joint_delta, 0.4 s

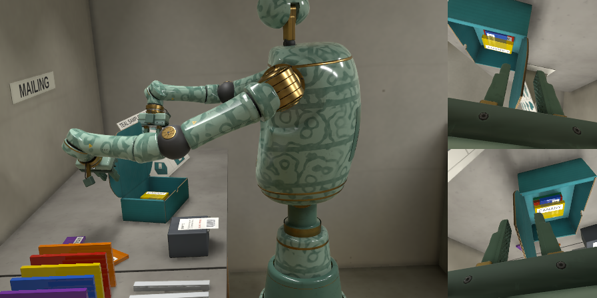R joints 70 26 -60 65 115 -101 -26, 578 -143 192, 2 42 -91, -100 3 -1, 33. L joints 65 23 -43 42 126 -107 -51, 592 186 175, -3 -70 -71, 100 -4 -1, 34. Torso joints 433. Base. Camera -98 1493 634, 23 -94 -26, -97 -22 -5

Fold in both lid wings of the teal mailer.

R496495500494495506494467 L496496500497495506495466 B500500500
